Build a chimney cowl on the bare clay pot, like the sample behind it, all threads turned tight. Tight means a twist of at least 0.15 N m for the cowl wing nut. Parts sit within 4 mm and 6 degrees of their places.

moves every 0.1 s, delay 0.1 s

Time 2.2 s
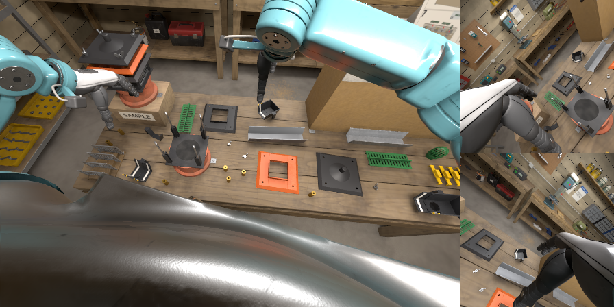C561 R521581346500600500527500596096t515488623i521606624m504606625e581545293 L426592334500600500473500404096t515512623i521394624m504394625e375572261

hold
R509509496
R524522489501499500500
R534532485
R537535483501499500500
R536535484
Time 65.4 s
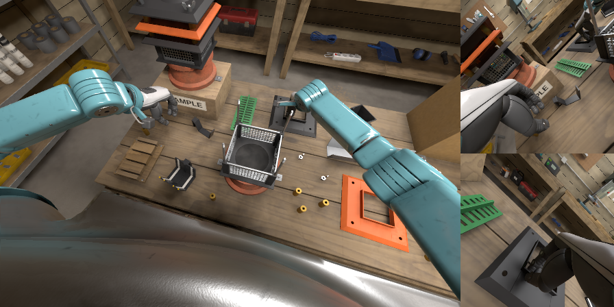C561 R558640369499600498528502596000t516527624i521540622m505540621e578578279 L451609341502600506465507407021t515471625i524435626m507435625e378567279

R500499500t502522492 L491479504501500500500
R500498500 L483462507
R500494500 L482459507
R500489501 L484464506501500500500
R500487501m498491494 L485467507e490459495
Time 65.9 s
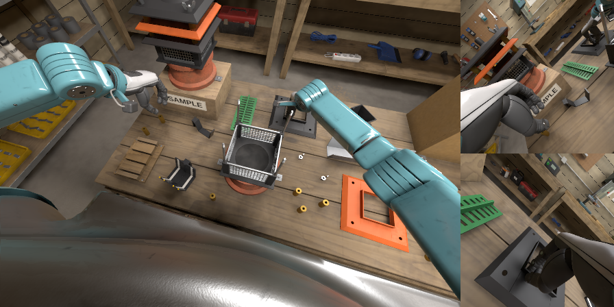C561 R558639369500600498528502596000t516527623i521539621m505539621e578578278 L446596343502600507465508407021t515471625i524435626m507435625e373554279

R501484500 L485464507501500499500e496488493
R500481500t501521493m498491493 L483460507e499510493
R500484500 L479456508
Rt500520494i496491495m498490492 L478451509501500500500
L484462507
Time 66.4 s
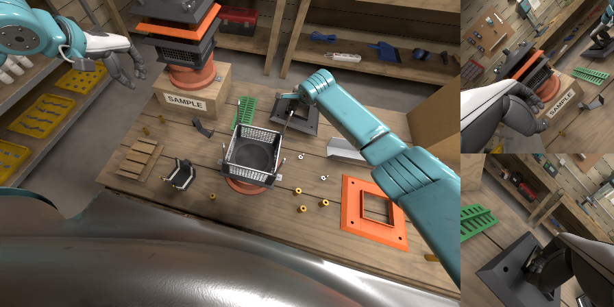C561 R558631369499600498528502596000t517527623i522541622m505539621e581576279 L437576347503600509465509407021t515471625i524435626m507435625e371548276

L493482503501500500500
hold
R499499500500500499500
Rt500520494m498490492
R500499500
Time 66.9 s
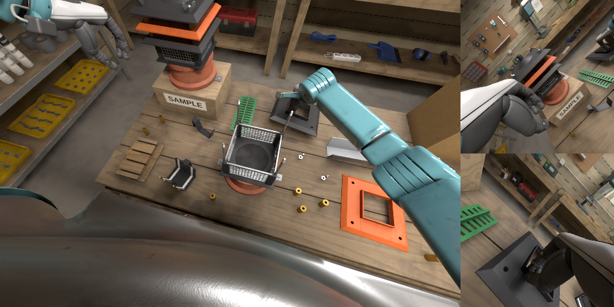C561 R558631369500600498528502596000t517527623i521540622m505539621e581576279 L433566349504599510465511407021t515471625i524435626m507435625e371546277

hold
L499500500
R500498500e503502501 L499499500e500501501
Re506506502 Le500504503
Re508511503 L500499500e501507504
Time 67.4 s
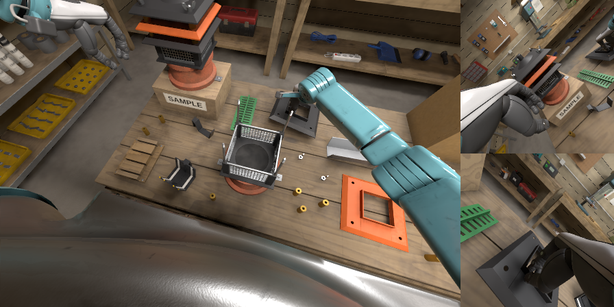C561 R558630369500600498528502596000t517526624i521540622m505537619e581576279 L433566348504599510465511407021t515471625i524435626m507435625e371546277

Re509513503 Le501509506
Rt499520494i496491494e509515504 Le501510506
Re509515505 Le501510507
Re509515505 Le501510507
Re508514505 L500500500e501509506
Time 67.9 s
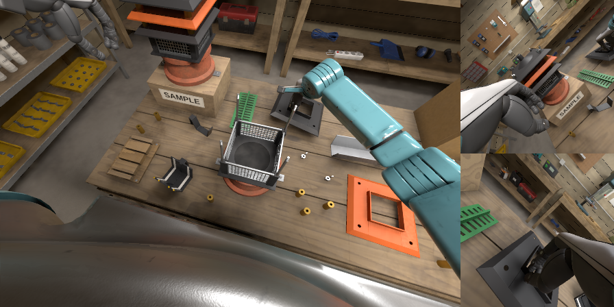C561 R557622365500600498528502596000t517526624i521539621m505537619e584575277 L432557345504599510465511407021t515471625i524435626m507435625e370543276

R500499500e506512504 Le501507505
R500500500e504508503 L500501500e501505504
Rt498520494i496490495m498491493e502504502 Le501503502
hold
hold
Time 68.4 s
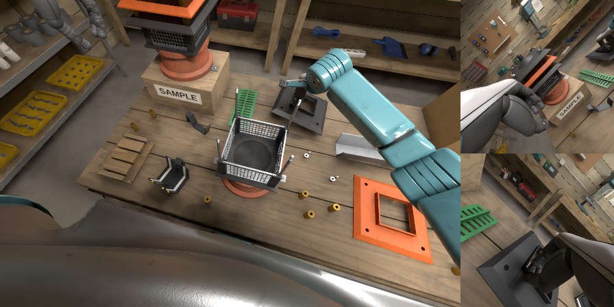C561 R556615362500600498528502596000t517526624i521540621m505537619e587573276 L431551342504599510465511407021t515471625i524435626m507435625e370540275

hold
R511487509500499501500t499511497i498495497m499496496
R522475516500498501500t500501500i500501500m500501500
R521480515t500499500i500501500
R512495508500499500500t500498500i500501500m500502500
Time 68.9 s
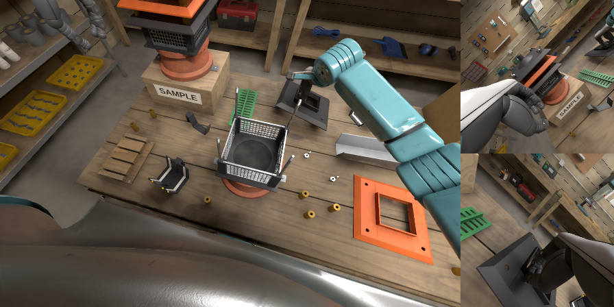C561 R561610366499600498527502596000t517525624i521540622m505537619e588570278 L431551342504599510465511407021t515471625i524435626m507435625e370540275

R505502503500499500500t500498500i500501501m500502500
Rt499495500i503517504m502517504
Rt499491500i503527504m501526505
Rt499488501i502528503m501528505
Rt499485501i500522501m501525503
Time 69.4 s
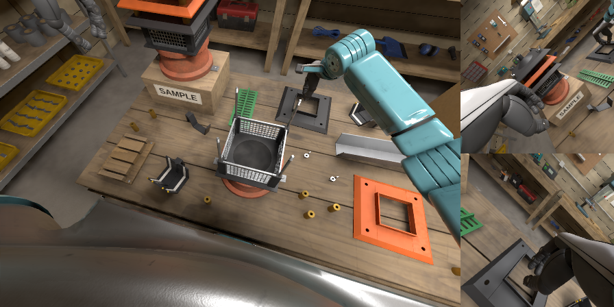C561 R564609368499600498525502597017t516520624i523553625m505552622e588569278 L431551342504599510465511407021t515471625i524435626m507435625e370540275

Rt500483501i500522500m501524502
Rt500482500i500521500m500523501
Rt500483499i500521499m500521500
Rt500487498i500519499m500519500
hold
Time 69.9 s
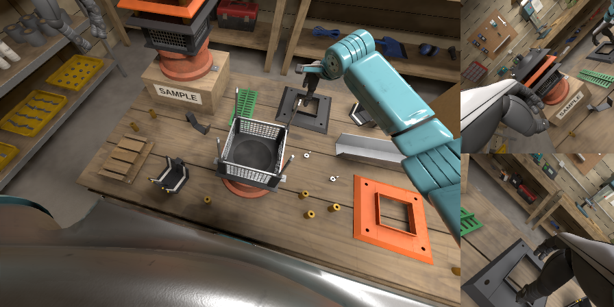C561 R564609368499600498525502597080t515495625i524590626m506590626e588569278 L431551342504599510465511407021t515471625i524435626m507435625e370540275

hold
R502499501500501500500
R511495503500505500500t500501500
R519493505500509500500t500502501
R517499504500508500500t500503501
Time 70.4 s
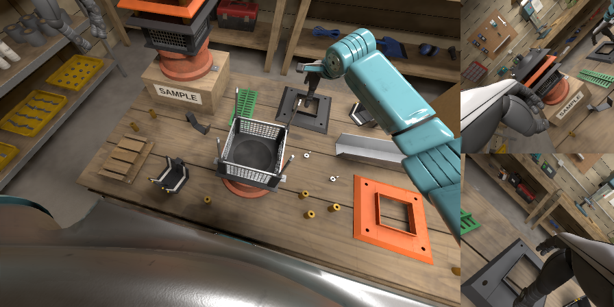C561 R566608369499600498528502596096t515488623i524602625m506602626e588568279 L431551342504599510465511407021t515471625i524435626m507435625e370540275

R508506502
R502506500
R500503500
hold
hold
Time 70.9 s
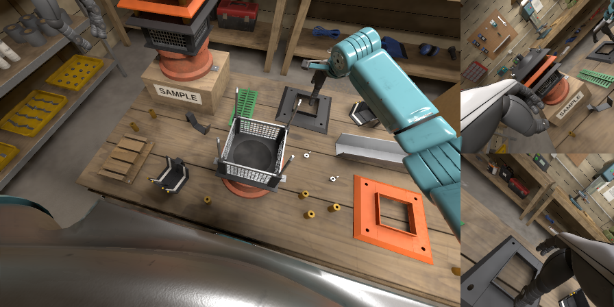C561 R570609370499600498535502594096t515491624i524602625m506602626e588568279 L431551342504599510465511407021t515471625i524435626m507435625e370540275

R499515500
R499530500
R500533500
R500525500
R500518500
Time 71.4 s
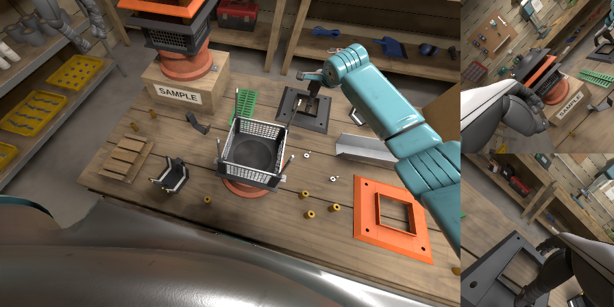C561 R570619370499600498535502594096t515491624i524602625m506602626e586571278 L431551342504599510465511407021t515471625i524435626m507435625e370540275

R500512500
R500506500
hold
Rm500501500
hold
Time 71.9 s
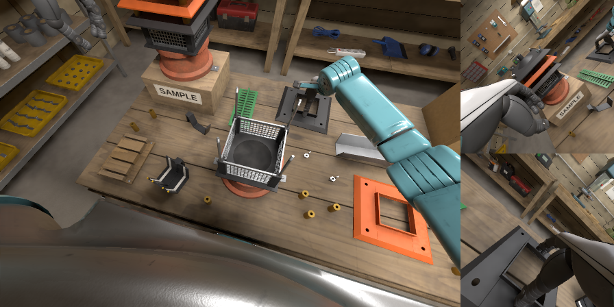C561 R570624370499600499535501594096t515491624i524602625m506602625e585573278 L431551342504599510465511407021t515471625i524435626m507435625e370540275

Rt500503500i500496500m500498500
Rt500505500i500494500m500495500
Rt500505500
Rt500505500m500495500
Rt500500501i500501500m500494500
hold
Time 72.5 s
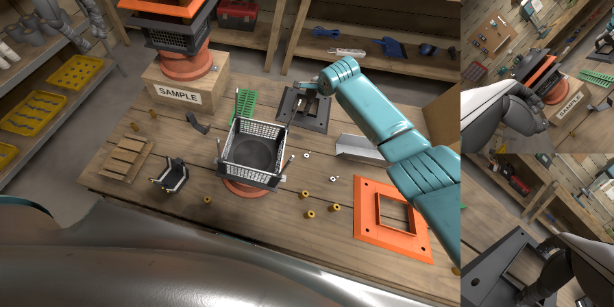C561 R570624370499600499535501594088t515495624i524598625m506599625e585573277 L431551342504599510465511407021t515471625i524435626m507435625e370540275

Rm500499500
Rt500515501i500492501m500494500
Rt501528501i499485502m500488501
R500501500t501538499i499480502m500482500
Rt501535499
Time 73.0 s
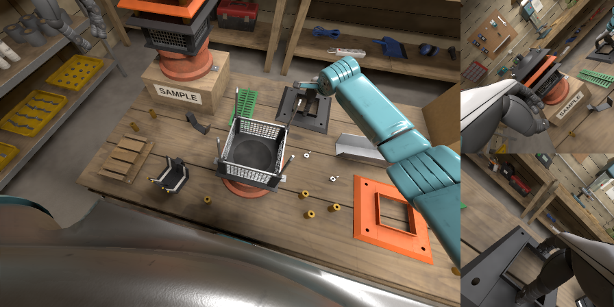C561 R570624370499600499535502594085t515497625i524597625m507598625e585573277 L431551342504599510465511407021t515471625i524435626m507435625e370540275

Ri499481501m499482499
hold
hold
R499482499
R497463497e511486503
R491450492500499500500
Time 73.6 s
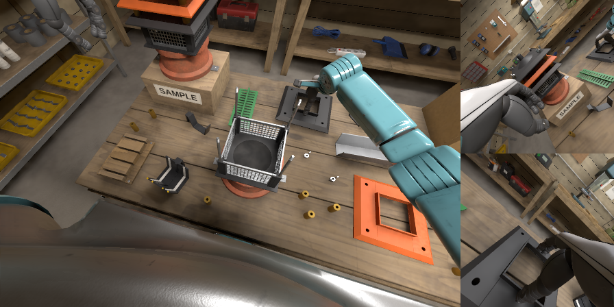C561 R570620369499600499535502594084t515498625i524597625m506597625e585573277 L431551342504599510465510407021t515471625i524435626m507435625e370540275

R486449484
R483449482499498500500
R481449482
R480451481500498500500
R480451481500498501500
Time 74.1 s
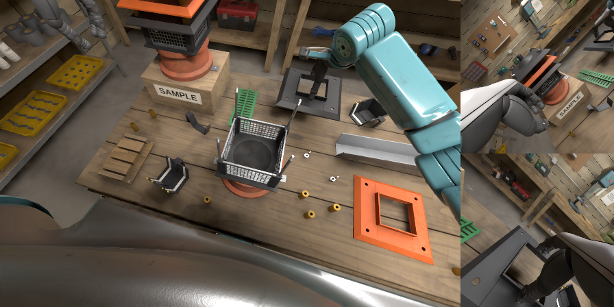C561 R562594361500600498533502595084t515498625i524597625m506597625e591566278 L431551342504599510465511407021t515471625i524435626m507435625e370540275

R480451482e500480508
R478451483500498500500e496477510
R477452482e493477511
R476453480500498500500e491477511
R474456478e495469510
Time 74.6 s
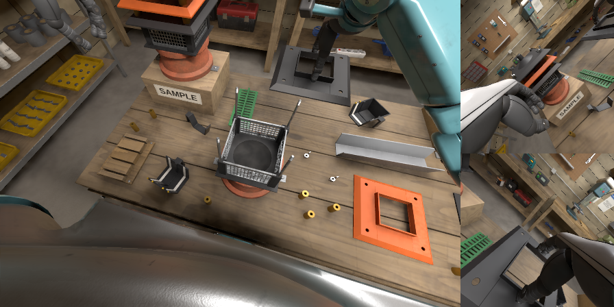C561 R551569351499600499530501595084t515498625i524597625m506597625e590556282 L431551342504599510465511407021t515471625i524435626m507435625e370540275

R472458475499499500500e499460508
R472462471499499500500e501456505
R473467471500498500500e500459502
R483480481e499474501
Re500490500
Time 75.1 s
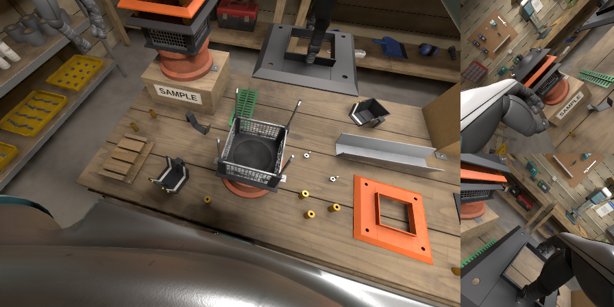C561 R537550337500600499527501596084t515498625i524596625m506597625e589537286 L431551342504599510465511407021t515471625i524435626m507435625e370540275

R500500500
R501499500499500501500
hold
hold
R500500501 B499500500
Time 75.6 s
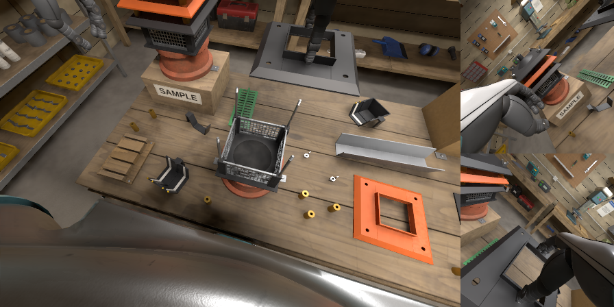C561 R537549336499600498527502596084t515498625i524596625m506597625e589535286 L431551342504599510465511407021t515471625i524435626m507435625e370540275

B492503500
B479508500
B464513500
B454517500
B449519500
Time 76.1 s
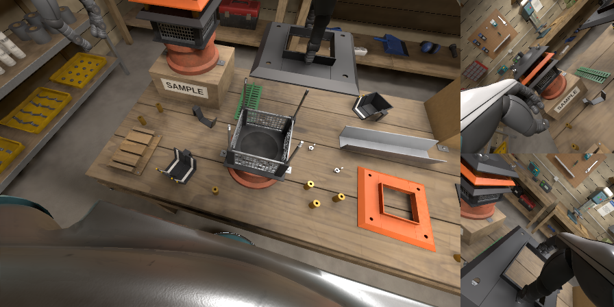C561 R537550337499600498527503596084t515498625i524596625m506597625e590535288 L431551342503599510465510407021t515471625i524435626m507435625e371539277

B449519500
B454517500
B465513500
B479508500
hold
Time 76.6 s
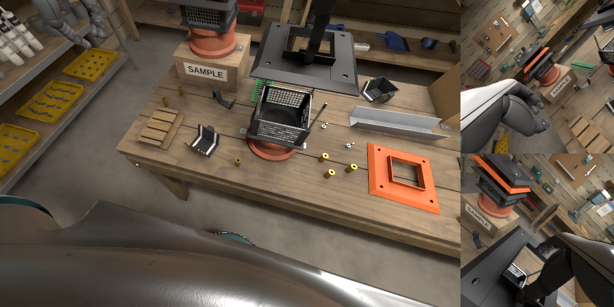C561 R537549337499600498527502596084t515498625i524596625m506597625e590535287 L431551342504599510465511407021t515471625i524435626m507435625e371540277

hold
R501500501
hold
hold
hold
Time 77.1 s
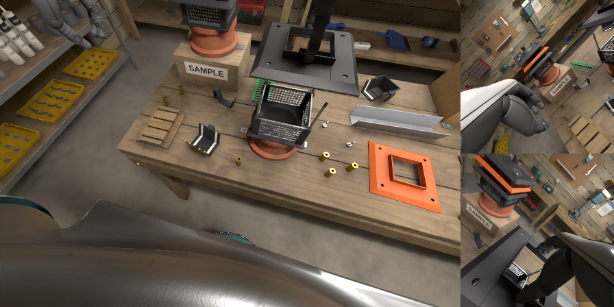C561 R537549337499600498527502596084t515498625i524596625m506597625e589535286 L431551342504599510465511407021t515471625i524435626m507435625e370540275

hold
R499503500
R499506499e502499499
R499505500500500499500e504498498
R500501500
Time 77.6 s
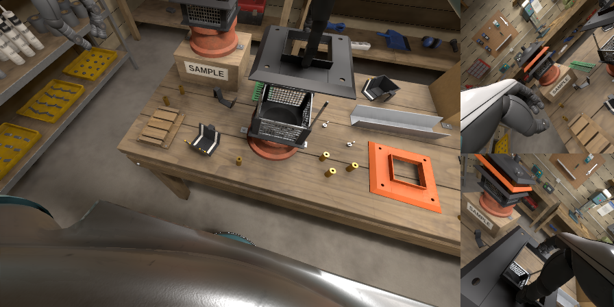C561 R536551336499600498527502596084t515498625i524596625m506597625e589535285 L431551342504599510465511407021t515471625i524435626m507435625e370540275

hold
hold
R501506500501500500500e506499497
R501514500e510498495
R501518500501501501500e510498495
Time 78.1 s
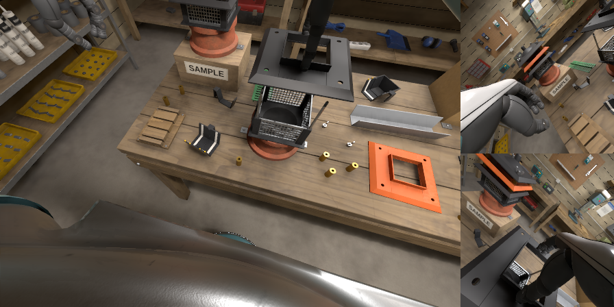C561 R537554337500600499527501596084t515498625i524596625m506597625e590534285 L431551342504599510465511407021t515471625i524435626m507435625e370540275

R500517500501501501500e509498495
R500513500e505499497
R500508500
R500507500
R500507500
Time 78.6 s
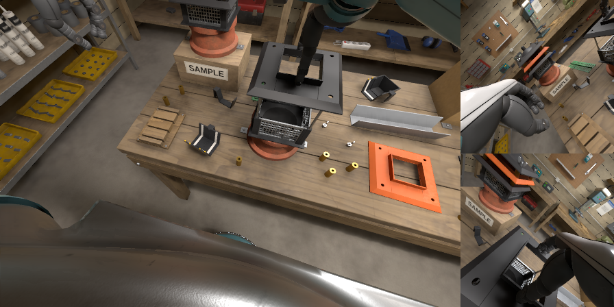C561 R537561337499600500528501596084t515498625i524596625m506597625e594534283 L431551342504599510465511407021t515471625i524435626m507435625e370540275

R500507500
R501508500
R501517500
R500526499
R499530499
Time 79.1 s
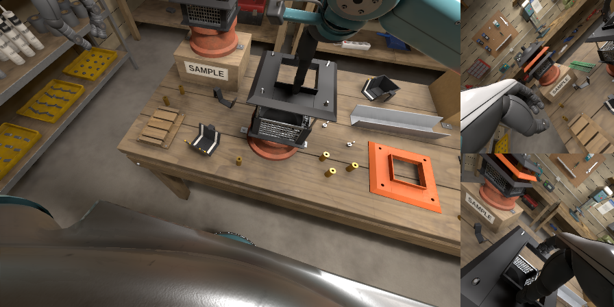C561 R537568337499600500528501596084t515498625i524596625m506597625e595538283 L431551342504599510465511407021t515471625i524435626m507435625e370540275

R499530500
R500530500
R500528500e503512497
R500520500
R500511500
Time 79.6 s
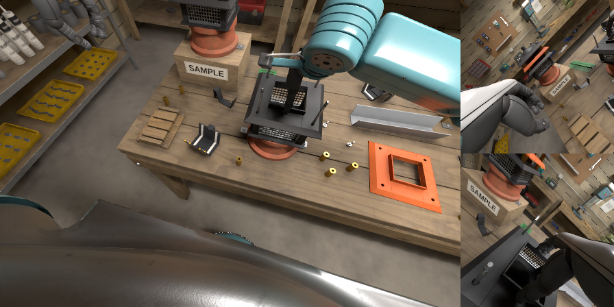C561 R537584337499600500528501596084t515498625i524596625m506597625e596546281 L431551342504599510465511407021t515471625i524435626m507435625e370540275

R500504500
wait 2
Rt501525500i499486501m500487500
Rt500508501i500495501m500495500
R500498500t500499500i500501500m500501500
R500497500i500502500m500502500
R500490500t500499500i500502500m500502500
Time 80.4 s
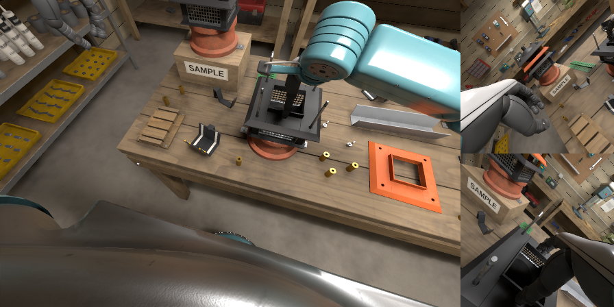C561 R537585337499600500528501596087t515495624i524598625m506598625e596547281 L431551342504599510465511407021t515471625i524435626m507435625e370540275

R500482500t500499500i500502500m500502500
R500469500t500498500i500503500m500503500
R500458500i500503500m500504500
R500451500t500498500
R500453500m500501500e495472503
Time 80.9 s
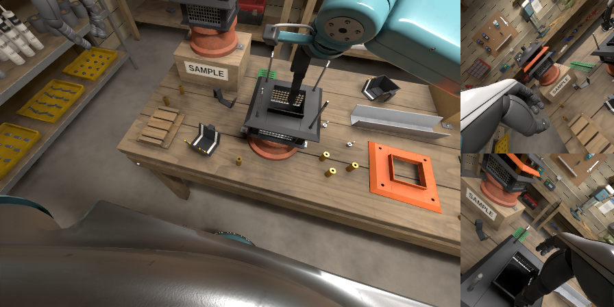C561 R537570337499600500528500596094t515493624i524602625m506602625e595541282 L431551342504599510465511407021t515471625i524435626m507435625e370540275

R500470500
hold
R500500500
hold
R503501499t500502500i500497500m500496500
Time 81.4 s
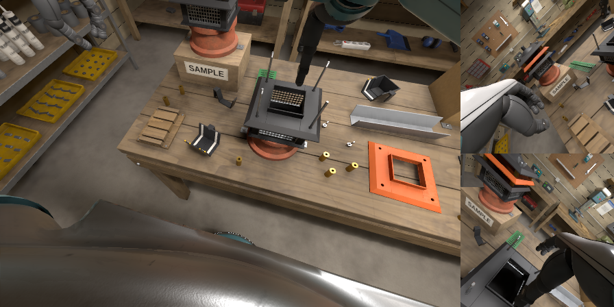C561 R537560337499600500528501596096t515492624i524602625m506603625e594534283 L431551342504599510465511407021t515471625i524435626m507435625e370540275

R521507494500499500500t500508500i500491500m500491500
R540514488500498500500t500512500i500488500m500487500
R548520483499498500500t500511500i500489500m500487501
R545524480499498500500t500511500i500488500m500488501
R538529476499498500500t500512500i500488500m500488500e536515462
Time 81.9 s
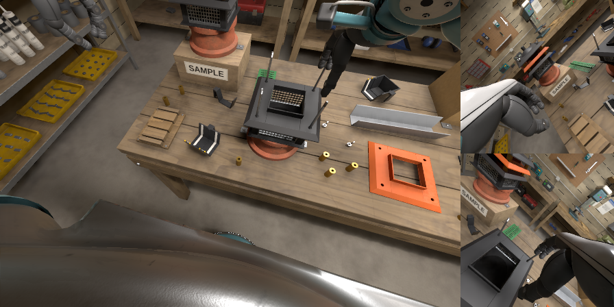C561 R553567331499600499525501597070t515504625i524589625m506588625e606539275 L431551342504599510465511407021t515471625i524435626m507435625e370540275

R533533472499498500500t500511500i500488500m500488500
R527536469t500510500i500490500m500493500
R522539467499499500500t500508500i500495500m500495500
R518541467498498500500t500502500i500497500m500496500
R516542468t500503500
